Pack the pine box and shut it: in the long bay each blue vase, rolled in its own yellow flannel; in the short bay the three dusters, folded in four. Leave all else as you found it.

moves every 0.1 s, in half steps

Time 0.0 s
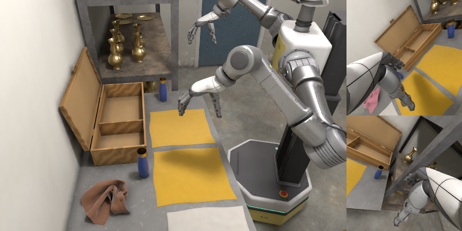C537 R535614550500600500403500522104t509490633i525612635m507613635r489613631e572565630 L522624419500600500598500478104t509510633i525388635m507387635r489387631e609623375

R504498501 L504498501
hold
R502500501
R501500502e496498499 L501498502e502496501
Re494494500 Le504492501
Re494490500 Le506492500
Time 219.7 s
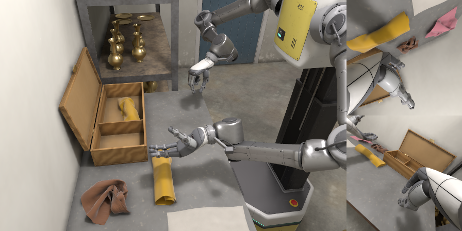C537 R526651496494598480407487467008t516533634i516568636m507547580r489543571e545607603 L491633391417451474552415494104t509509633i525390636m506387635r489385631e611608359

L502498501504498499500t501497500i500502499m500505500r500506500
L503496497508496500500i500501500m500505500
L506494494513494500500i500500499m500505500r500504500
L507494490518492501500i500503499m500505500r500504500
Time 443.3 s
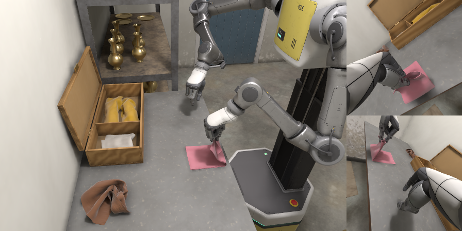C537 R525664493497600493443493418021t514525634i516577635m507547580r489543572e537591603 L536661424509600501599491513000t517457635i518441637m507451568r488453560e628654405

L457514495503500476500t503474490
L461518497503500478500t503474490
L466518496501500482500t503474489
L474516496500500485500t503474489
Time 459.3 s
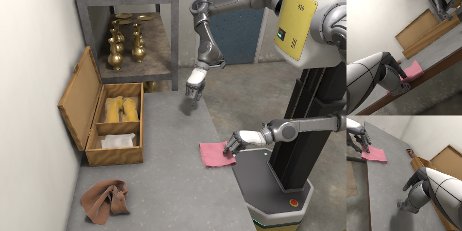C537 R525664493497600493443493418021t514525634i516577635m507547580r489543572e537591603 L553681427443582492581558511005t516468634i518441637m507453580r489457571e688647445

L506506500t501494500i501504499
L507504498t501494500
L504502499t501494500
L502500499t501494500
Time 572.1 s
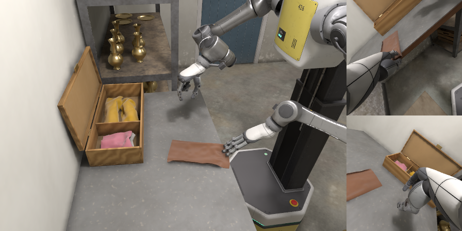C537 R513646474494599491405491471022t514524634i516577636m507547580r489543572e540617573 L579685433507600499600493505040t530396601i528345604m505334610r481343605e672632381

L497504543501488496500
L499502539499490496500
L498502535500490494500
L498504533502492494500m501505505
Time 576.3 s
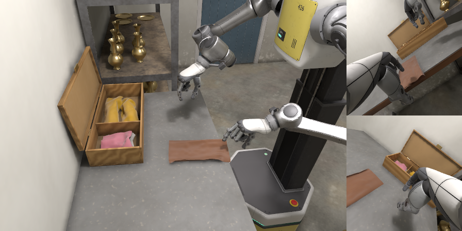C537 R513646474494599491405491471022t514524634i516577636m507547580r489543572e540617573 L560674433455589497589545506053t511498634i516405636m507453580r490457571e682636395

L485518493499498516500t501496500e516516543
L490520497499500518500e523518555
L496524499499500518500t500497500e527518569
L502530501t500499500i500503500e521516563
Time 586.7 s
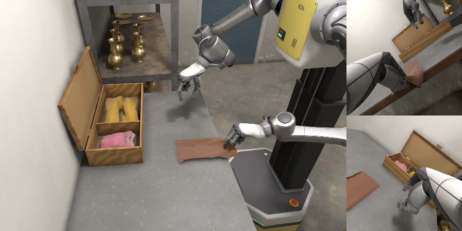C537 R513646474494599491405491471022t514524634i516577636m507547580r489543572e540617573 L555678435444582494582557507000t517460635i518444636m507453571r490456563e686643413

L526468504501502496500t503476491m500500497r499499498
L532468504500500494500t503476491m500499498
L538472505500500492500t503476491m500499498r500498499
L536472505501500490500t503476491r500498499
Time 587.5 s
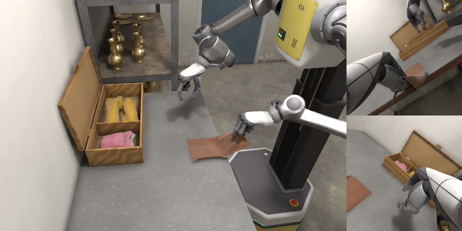C537 R513646474494599491405491471022t514524634i516577636m507547580r489543572e540617573 L561666436459591496591542508000t517460635i518444636m507452568r489453560e681638397

L458474500501500475500t503476491
L454478499501500475500t503476491
L452482498502500473500t503476491
L452486498502500473500t503476491
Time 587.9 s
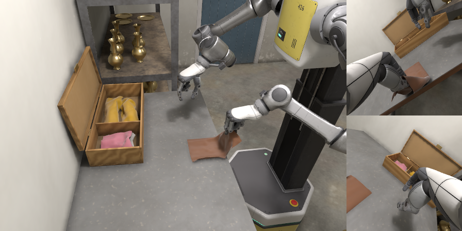C537 R513646474494599491405491471022t514524634i516577636m507547580r489543572e540617573 L552662435476597498597524509000t517460635i518444636m507452568r489453560e657643389

L451488498501500475500t503476491
L452492498501500475500t503476491
L454496499502500473500t503476491
L456500499502500473500t503476491
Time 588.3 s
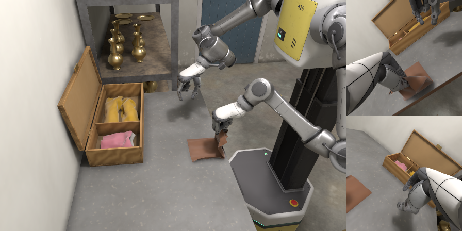C537 R513646474494599491405491471022t514524634i516577636m507547580r489543572e540617573 L542661434495600499600505509000t517460635i518444636m507452568r489453560e635644387

L456506499502500473500t503476491e409490497
L456508499502500473500t503476491e415488499
L457510497501500475500t503476491
L459514498501500475500t503476491
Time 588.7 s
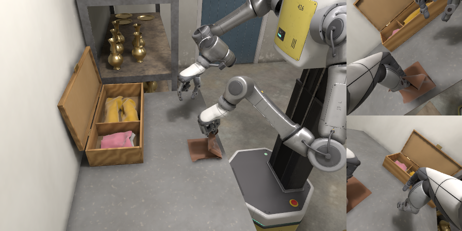C537 R513646474494599491405491471022t514524634i516577636m507547580r489543572e540617573 L533663434515599501598485509000t517460635i518444636m507452568r489453560e617642387

L465516500503500478500t503476491
L468516501501500482500t503476491
L479514500500500487500t503476491
L487508500500500492500t503476491
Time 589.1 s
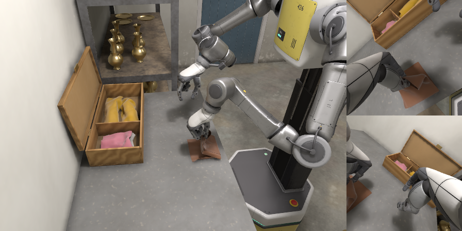C537 R513646474494599491405491471022t514524634i516577636m507547580r489543572e540617573 L527667433530595502595470508000t517460635i518444636m507452568r489453560e607640389

L496502501t503476491
Lt503476491
Lt503476491
Lt503476491
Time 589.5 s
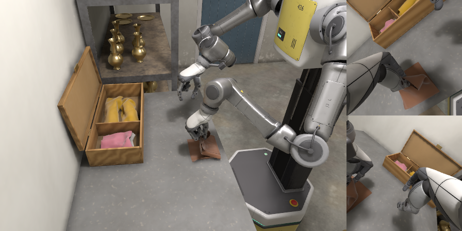C537 R513646474494599491405491471022t514524634i516577636m507547580r489543572e540617573 L526667433531595502595469508000t517460635i518444636m507452568r489453560e606640390

Lt503476491
L502500501500498500500t503476491
L500500500501498496500t503476491
L498500501501496490500t503476491
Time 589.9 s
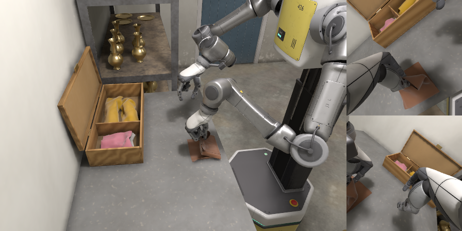C537 R513646474494599491405491471022t514524634i516577636m507547580r489543572e540617573 L526668433533594503594467509000t517460635i518444636m507452568r489453560e605640390

L496502501503494484500t503476491
L491504502504492478500t503476491e462488507
L490504499504492472500t503476491e451476498
L490504499505490470500t503476491e446466492
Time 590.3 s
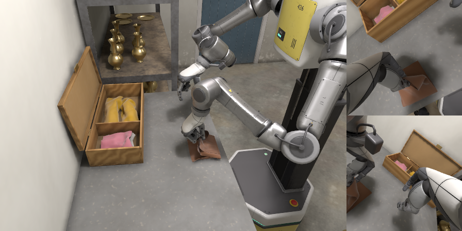C537 R513646474494599491405491471022t514524634i516577636m507547580r489543572e540617573 L525669433549587509586450513000t517460635i518444636m507452568r489453560e598637391

L490506499505488470500t503476491e447462490
L490506499505488470500t503476491e448462493
L490506497505490468500t503476491e449462495
L490504499507490471500t503476491e451462496
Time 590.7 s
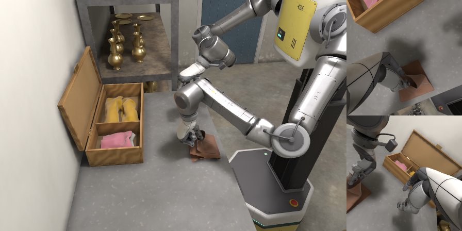C537 R513646474494599491405491471022t514524634i516577636m507547580r489543572e540617573 L523670433567572517570431517000t517460635i518444636m507452568r489453560e587629389

L490504499506490475500t503476491e457464495
L494504500504492480500t503476491e466468496
L496500499502494486500t503476491e474474496
L500500500502496492500t503476491
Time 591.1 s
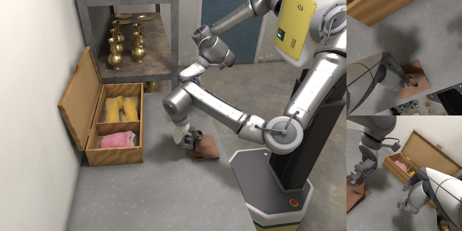C537 R513646474494599491405491471022t514524634i516577636m507547580r489543572e540617573 L522671433575562523559421518000t517460635i518444636m507452568r489453560e580623387

Lt503476491
Lt503476491
Lt503476491
Lt503476491
Lt503476491e494492498
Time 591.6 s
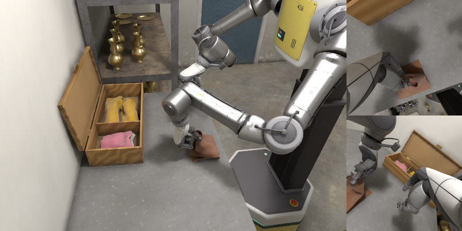C537 R513646474494599491405491471022t514524634i516577636m507547580r489543572e540617573 L522671433575561523559421518000t517460635i518444636m507452568r489453560e580623387

L499502502497500503500t503476491
L497506503496500507500t503476491e496488493
L494510505497500511500t503476491e499488489
L495512503498500512500t503476491e501492490
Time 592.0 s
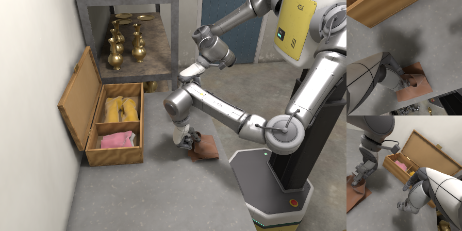C537 R513646474494599491405491471022t514524634i516577636m507547580r489543572e540617573 L521673433572566522563425520000t517460635i518444636m507452568r489453560e580620385

L498512501497500510500t503476491
L499506502498500508500t503476491
L499502502t503476491
Lt503476491
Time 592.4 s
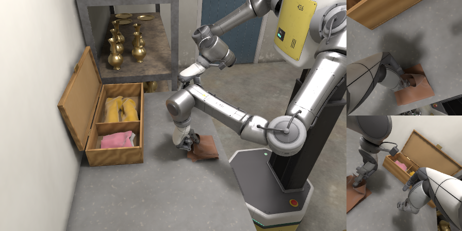C537 R513646474494599491405491471022t514524634i516577636m507547580r489543572e540617573 L520675433569569521566428521000t517460635i518444636m507452568r489453560e581620384

L501498502t503476491
Lt503476491
Lt502478491i504522490m500500501r500501501
Lt501488495i502511495m500501504r500502504
Lt499502499i499493500m500502508r500501507
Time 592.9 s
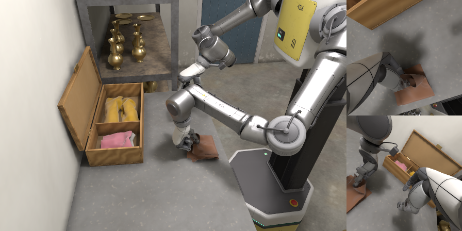C537 R513646474494599491405491471022t514524634i516577636m507547580r489543572e540617573 L520675433569569521566428521000t517460635i518443636m507452569r489454561e581620384

Lt499509500i498484501m500501507r500502509
Lt498510500i498485500m500500505r500501506
Li499490499r500502505
Lt500503500i500499499m500500502
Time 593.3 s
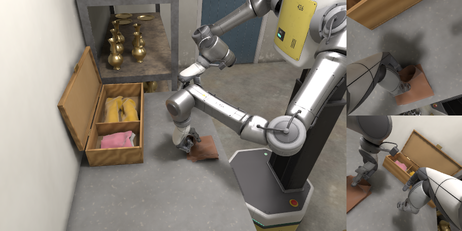C537 R513646474494599491405491471022t514524634i516577636m507547580r489543572e540617573 L520675433569569521566428521012t515469634i516429635m507453576r489457571e581620384

Lm500500502
Lm500500502
Lm500500502
Lm500500502
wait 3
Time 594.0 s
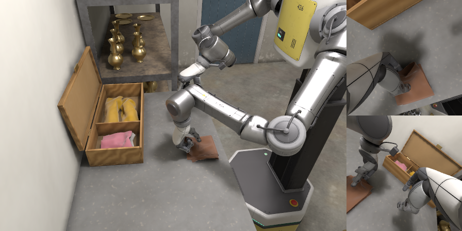C537 R513646474494599491405491471022t514524634i516577636m507547580r489543572e540617573 L520675433569569521566428521011t515469634i517430635m507453580r489457572e581620384

L501498502499500502500
L498498501499502504500
L496494501498502506500
L491492502498502508500
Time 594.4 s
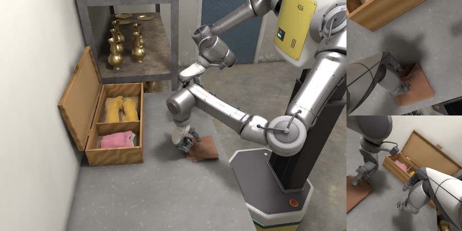C537 R513646474494599491405491471022t514524634i516577636m507547580r489543572e540617573 L519674433567571520568430520011t515469634i517430635m507453580r489457572e581620384

L487488500497504511500
L485484500496504513500
L485478500495504515500
L484472499494506519500
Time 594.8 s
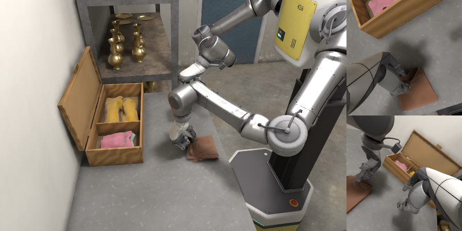C537 R513646474494599491405491471022t514524634i516577636m507547580r489543572e540617573 L515671432560579515576438520011t515469634i517430635m507453580r489457572e581619383

L488466498496506522500
L494462498496506522500
L506462500494506525500
L514464502494504525500
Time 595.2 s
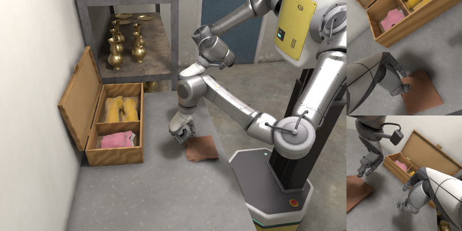C537 R513646474494599491405491471022t514524634i516577636m507547580r489543572e540617573 L514664432545589509587454519011t515469634i517430635m507453580r489457572e584618379

L512476502497502516500
L506490502
hold
hold
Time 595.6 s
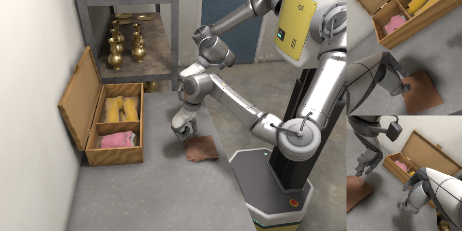C537 R513646474494599491405491471022t514524634i516577636m507547580r489543572e540617573 L514662432541591509589458519011t515469634i517430635m507453580r489457572e586618377

L514484502497504511500t500502500i500498500
L529470502494506525500t499505500i499494500
L539472503495506530500t499509500i500491500
L537480503496506528500t498510500i499489500
